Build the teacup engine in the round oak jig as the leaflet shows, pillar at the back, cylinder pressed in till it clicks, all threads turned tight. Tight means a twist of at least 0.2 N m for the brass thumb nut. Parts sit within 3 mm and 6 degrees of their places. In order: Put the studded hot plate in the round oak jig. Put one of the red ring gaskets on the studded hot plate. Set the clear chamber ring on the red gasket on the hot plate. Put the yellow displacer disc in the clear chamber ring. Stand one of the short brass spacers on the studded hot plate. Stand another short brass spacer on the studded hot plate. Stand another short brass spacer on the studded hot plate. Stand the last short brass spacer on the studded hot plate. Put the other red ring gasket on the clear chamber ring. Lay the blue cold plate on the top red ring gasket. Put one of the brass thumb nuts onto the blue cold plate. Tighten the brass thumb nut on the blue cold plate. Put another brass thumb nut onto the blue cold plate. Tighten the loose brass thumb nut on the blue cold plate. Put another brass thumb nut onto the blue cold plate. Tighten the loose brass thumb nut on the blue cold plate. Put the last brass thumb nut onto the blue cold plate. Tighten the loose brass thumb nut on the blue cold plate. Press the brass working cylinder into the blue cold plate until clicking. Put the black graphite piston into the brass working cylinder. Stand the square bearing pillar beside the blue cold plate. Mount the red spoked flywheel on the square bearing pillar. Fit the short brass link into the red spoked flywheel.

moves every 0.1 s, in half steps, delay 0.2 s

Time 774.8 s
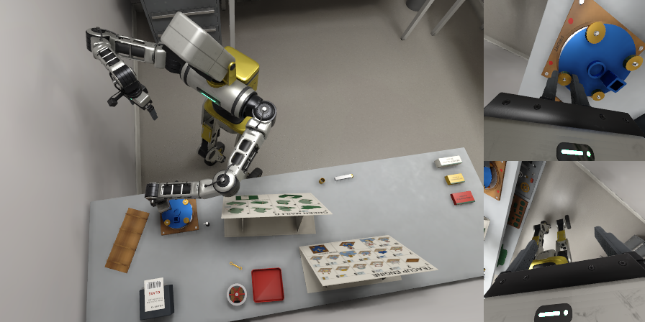C569 R404753403500600500420500560110e363717460 L419819321500600501532500405024e489746324

L500498500500500500500
hold
L500498500500500500510
L500498500500500500507
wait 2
L500502500500494500500
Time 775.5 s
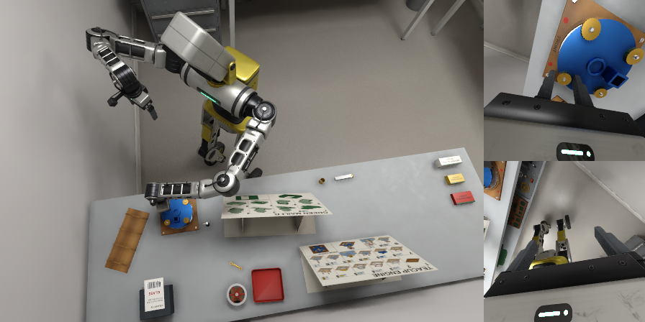C569 R404753403500600500420500560110e363717460 L419818321500600500532500405031e489746324

L500502500500456500500
L502502501500416500500e503500500
L503500500500398500500
L500500500500396500500
L500500500500394500500e496496499
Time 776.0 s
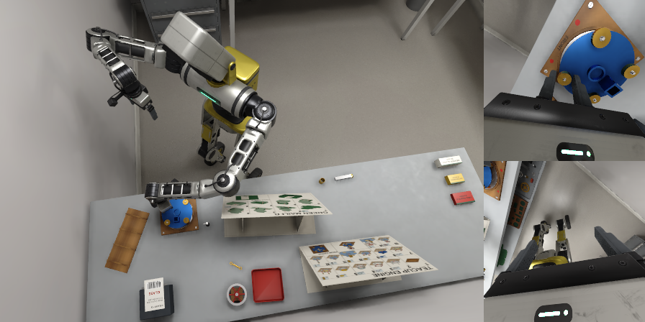C569 R404753403500600500420500560110e363717460 L419819321500600500575500434031e489746324

L500500500500394500500
L500498500500396500500
L500500500501396498500
L500500500501394498500e496498502
L499500502500394500500
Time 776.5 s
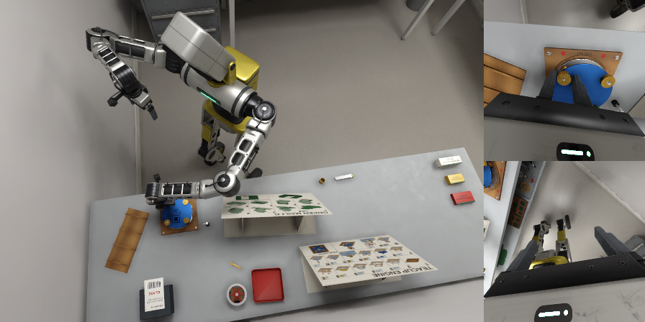C569 R404753403500600500420500560110e363717460 L419818321500600500598500518031e489747323

L500500500500396500500
L500502500501396498500
L500500497500394500500e496494499
L500500500498394499500
L500498500500396500500
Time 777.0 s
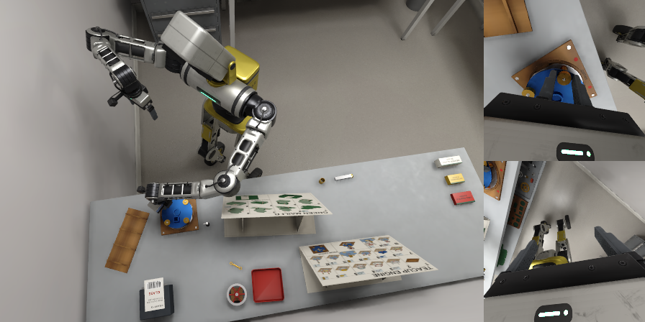C569 R404753403500600500420500560110e363717460 L419819321500600501538499592031e489746324

L500500500500396500500
L502500501501394498500
L500500500501394498500e502498501
L500500500500396500500
L500500500500396500500
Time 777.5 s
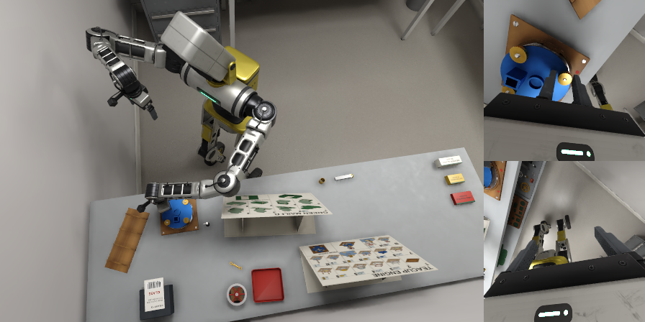C569 R404753403500600500420500560110e363717460 L419819321500600501443499582031e489747324

L500500500500394500500e498498499
L500500500500394500500
L500500500500396500500
L500500500501396498500
L500500500501394498500e499498502
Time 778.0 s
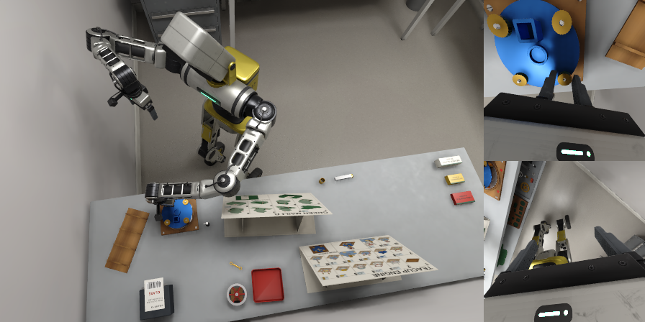C569 R404753403500600500420500560110e363717460 L419819321500600500400500497031e489747323

L500500500500402500500
L500500500500440500500
L500502500500480500500
L500500500
L500500500500500500485
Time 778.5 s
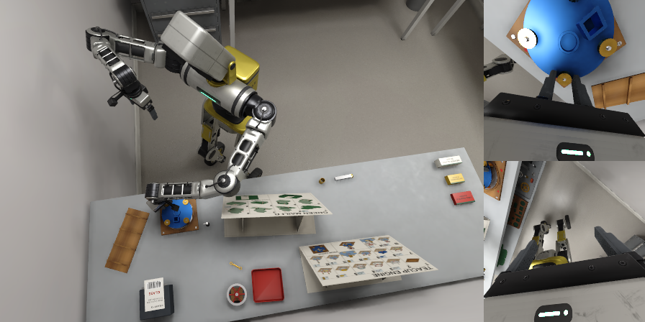C569 R404753403500600500420500560110e363717460 L419819321500600501431501428031e489747324

hold
hold
hold
L500500500500508500500
L500500500500544500500
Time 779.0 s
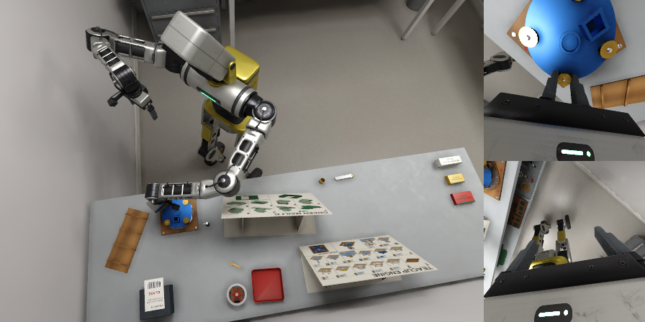C569 R404753403500600500420500560110e363717460 L419819321500600501431500428024e489747324

L500500500500584500500
L500500500500602500500e497494500
L500500500500604500500
L500500500499606502500
L500500500499606502500
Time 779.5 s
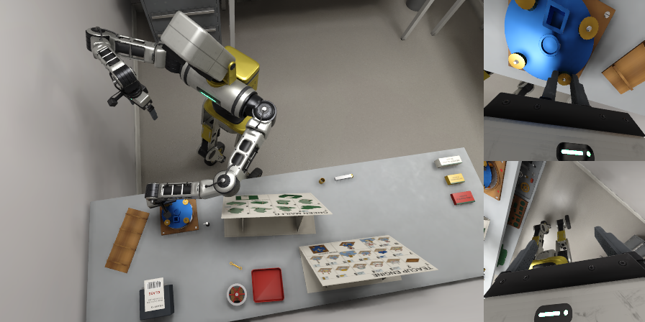C569 R404753404500600500420500560110e363717460 L419819321500600501400500492024e489747324

L500500500500606500500e497496500
L502500501502606501500
L502500501502604501500
L502500501500604500500e500496500
L500500500500606500500
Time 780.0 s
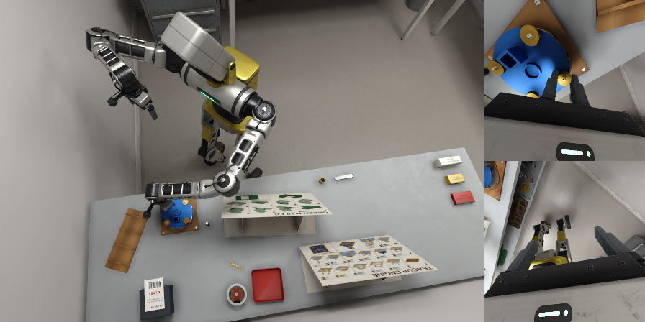C569 R403753403500600500420500560110e363717460 L419819321500600500448500585024e489747324

L500500500502606501500
L500500500502606501500
L502498501500606500500e501494498
L500498500500604500500
L500498500502604501500
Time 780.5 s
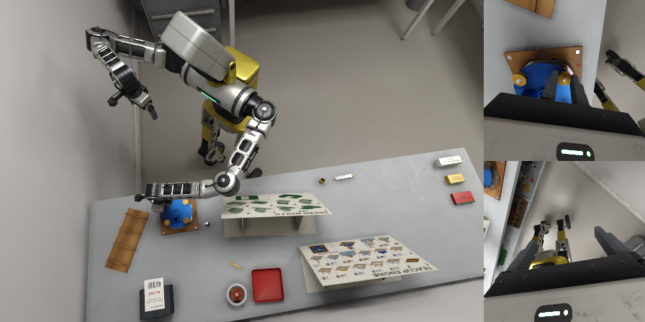C569 R404753403500600500420500560110e363717460 L419819321500600500544500590024e489746324

L501498498502606501500
L501498498500606500500e500494500
L501498498500604500500
L500498500500604500500
L500498500499606502500e498494499
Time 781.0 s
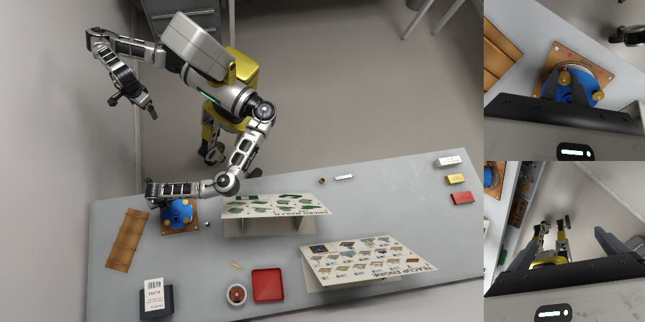C569 R403753403500600500420500560110e363717460 L419819321500600501598500522024e489746324

L500498500499606502500
L500498500499606502500
L500498500502606501500
L500498500502604501500e503496500
L500498500500598503500
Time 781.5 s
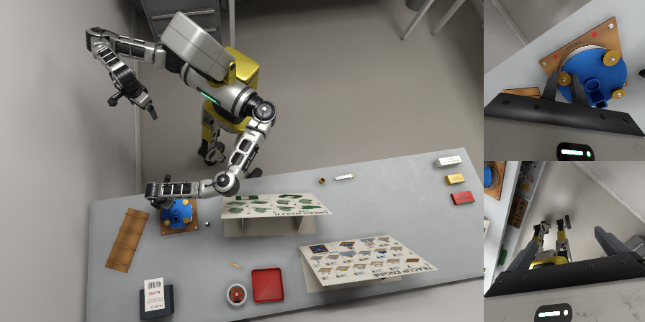C569 R404753403500600500420500560110e363717460 L419819321500600501571500429024e489746324

L500498500500562503500
L500498500500522500500
hold
hold
hold
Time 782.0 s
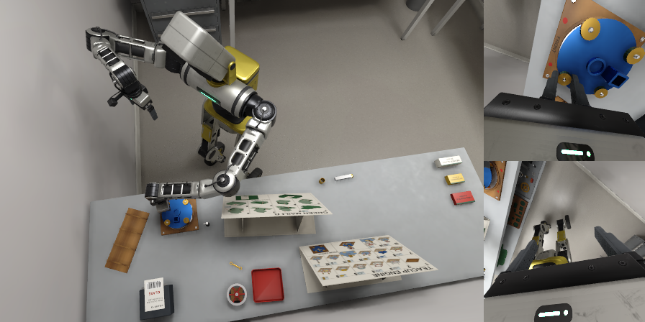C569 R404753403500600500420500560110e363717460 L419819321500600500531500405024e489746324

hold
hold
L500496500
hold
hold
L500496500500500500510
L500496500500500500507
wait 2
L500502500500476500500
L500502500500432500500
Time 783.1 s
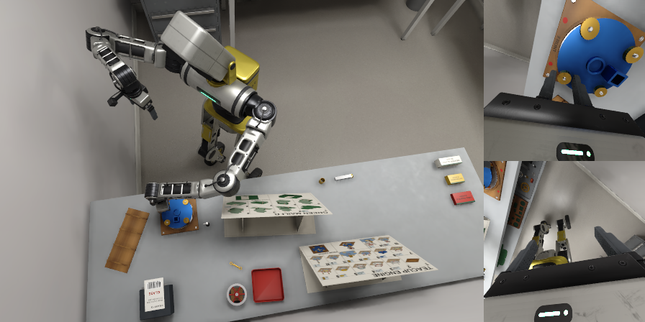C569 R404753403500600500420500560110e363717460 L419818321500600500531500405031e489746324

L502500501500404500500e498498499
L502500501500396500500
L500500500500394500500
L500502500501394498500e499502502
L500500500501396498500
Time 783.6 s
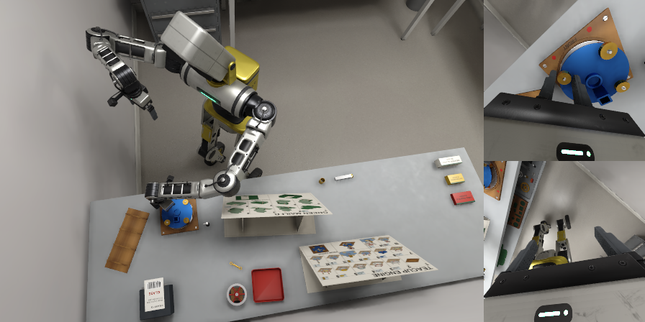C569 R404753404500600500420500560110e363717460 L419818321500600500587500450031e489746323

L500498500500396500500e498496499
L500500500500394500500
L500500500500394500500
L500500500501394498500e502500501
L500500500501394498500
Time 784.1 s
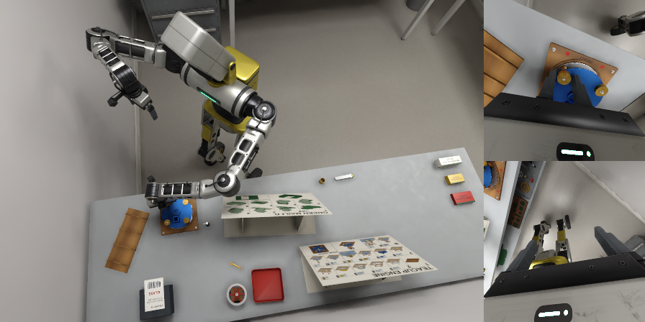C569 R404753403500600500420500560110e363717460 L419818321499600501589500546031e489746323

L500500500498396499500
L500500500498396499500e497500500
L500500500500394500500
L500500500500394500500e503498500
L501500498501394498500
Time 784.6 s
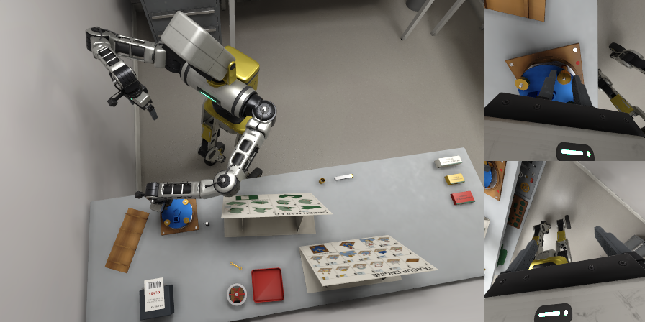C569 R404753404500600500420500560110e363717460 L419818321500600500499500600031e489747324

L500500500501396498500
L500500500500396500500e498496499
L500500500500394500500
L500498500500394500500
L500500500500394500500
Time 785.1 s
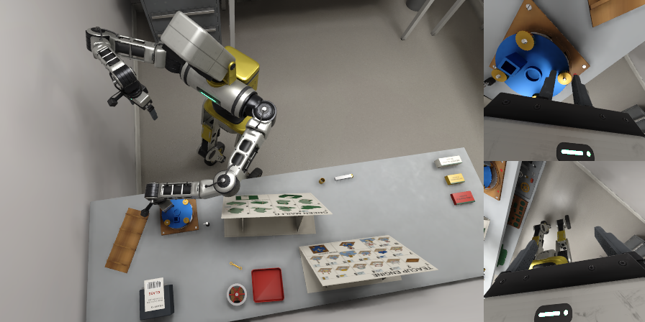C569 R404753403500600500420500560110e363717460 L419818321500600501415500553031e489746324

L500500500500394500500e500498500
L500500500500396500500
L500500500500396500500
L500502500501394498500
L500500500500418500500e496496499
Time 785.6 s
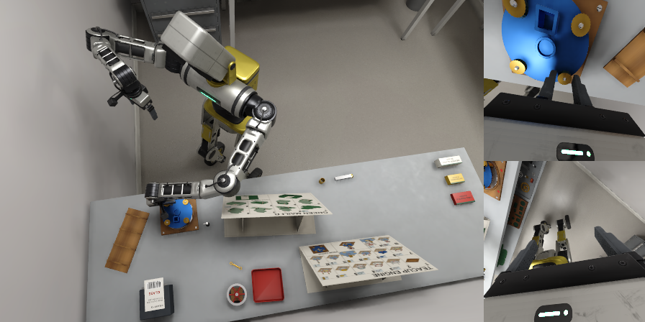C569 R404753403500600500420500560110e363717460 L419818321500600501409500458031e489747324

L499500502500462500500
hold
hold
L500500500500500500485
hold
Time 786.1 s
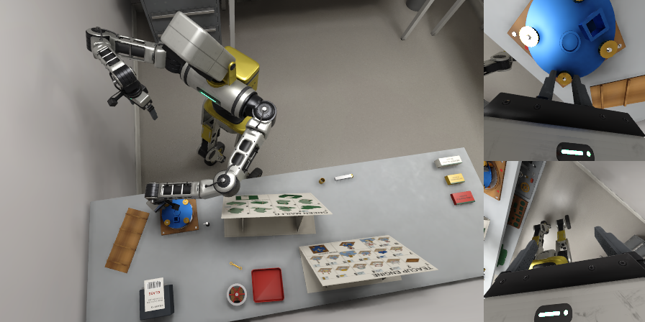C569 R404753403500600500420500560110e363717460 L419818321500600501431501428031e489746324

hold
hold
L500500500500524500500
L500500500500566500500
L500500500500596500490
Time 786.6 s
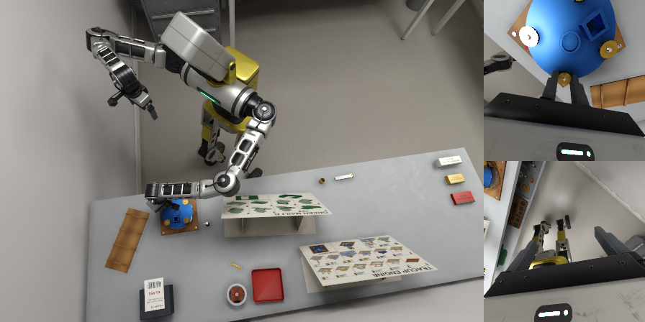C569 R404753403500600500420500560110e363717460 L419818321500600501426500433024e489747324

L500500500500604500500
L500500500499604502500e498494499
L500500500500606503500
L500500500502606501500
L500500500500606500500
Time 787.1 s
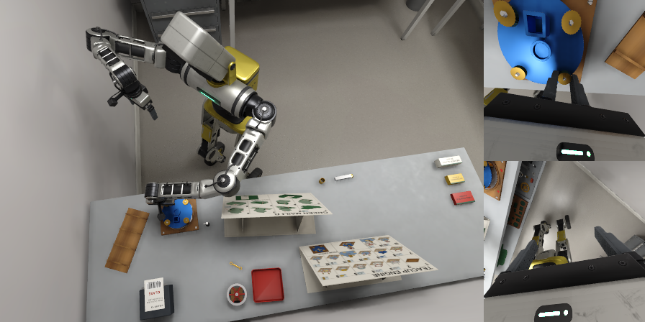C569 R404753403500600500420500560110e363717460 L419818321500600501405500531024e489746324

L500500500499606502500e498494499
L500500500502604501500
L500500500502604501500
L500500500502606501500
L500500500502606501500e503496500
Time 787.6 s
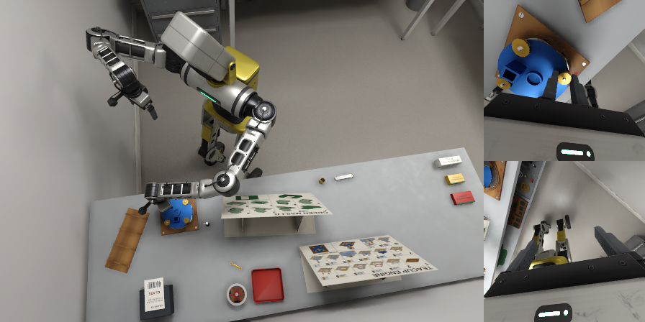C569 R404753404500600500420500560110e363717460 L419818321500600500475500597023e489746324

L500500500502606501500
L500500500502604501500
L500500500502604501500
L500500500502606501500e498496499
L500498500500606500500
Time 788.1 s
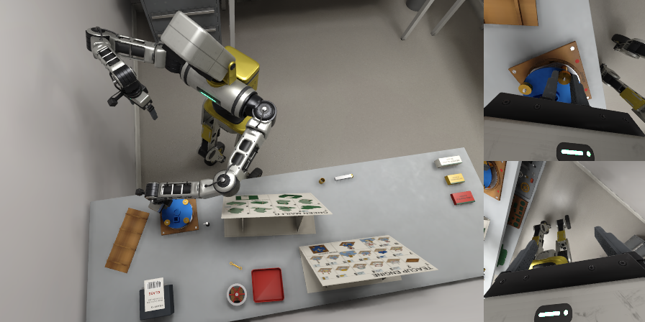C569 R404753403500600500420500560110e363717460 L419818321500600500568500574023e489747324

L500498500500606500500
L500498500500606500500
L500498500500604500500e502498501
L500498500500604500500
L500498500502606501500e503494500
